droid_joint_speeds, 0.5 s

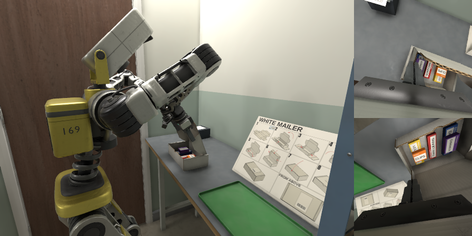R joints 122 9 -124 114 -100 65 125, 434 -43 160, 48 -12 -87, 33 94 5, 2. L joints 119 41 -128 119 69 -53 81, 478 151 159, 49 -8 -87, -10 -99 4, 2. Torso joints 405. Base. Camera -81 -677 455, 54 81 -23, 83 -56 -1

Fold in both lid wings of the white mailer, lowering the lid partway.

[-0.44, -0.58, -0.22, 0.24, -0.96, 0.92, 1.17, 1.00, -1.00, 0.44, 0.20, 0.52, -2.19, -0.44, 0.90, 1.00, 0.000, 0.000, 0.000, 0.000]
